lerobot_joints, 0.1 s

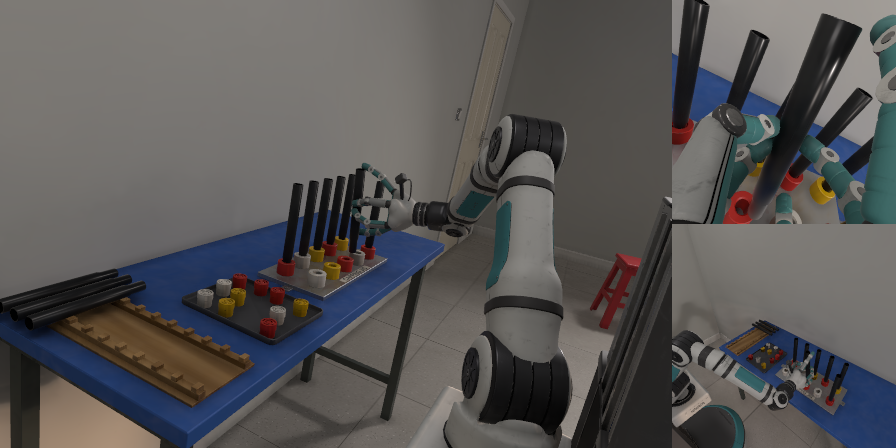R joints 65 28 97 96 70 -8, 542 -482 196, 99 8 -12, 2 -89 -46, 66, tips 0 -18 145, 97 -32 140, 12 17 148, -50 68 147, -17 -6 147. Torso joints 424. Base. Camera 46 652 475, 42 -87 -26, -87 -47 17
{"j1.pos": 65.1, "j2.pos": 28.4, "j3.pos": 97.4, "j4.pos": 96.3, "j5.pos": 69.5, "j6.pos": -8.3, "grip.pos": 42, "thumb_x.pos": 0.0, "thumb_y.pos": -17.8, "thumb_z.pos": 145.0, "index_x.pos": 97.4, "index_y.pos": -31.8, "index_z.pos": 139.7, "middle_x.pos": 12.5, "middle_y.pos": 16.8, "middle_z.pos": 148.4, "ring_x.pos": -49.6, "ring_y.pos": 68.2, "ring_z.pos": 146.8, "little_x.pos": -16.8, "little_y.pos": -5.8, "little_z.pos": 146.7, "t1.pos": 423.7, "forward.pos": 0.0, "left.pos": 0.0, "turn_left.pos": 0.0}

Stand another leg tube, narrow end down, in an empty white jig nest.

{"j1.pos": 66.8, "j2.pos": 34.2, "j3.pos": 91.2, "j4.pos": 100.5, "j5.pos": 70.5, "j6.pos": -4.2, "grip.pos": 32, "thumb_x.pos": 0.0, "thumb_y.pos": -12.5, "thumb_z.pos": 143.1, "index_x.pos": 97.5, "index_y.pos": -31.9, "index_z.pos": 139.7, "middle_x.pos": 3.3, "middle_y.pos": 3.3, "middle_z.pos": 140.5, "ring_x.pos": -49.6, "ring_y.pos": 68.2, "ring_z.pos": 146.7, "little_x.pos": -11.9, "little_y.pos": -2.9, "little_z.pos": 144.2, "t1.pos": 423.7, "forward.pos": 0.2, "left.pos": 0.0, "turn_left.pos": 0.0}
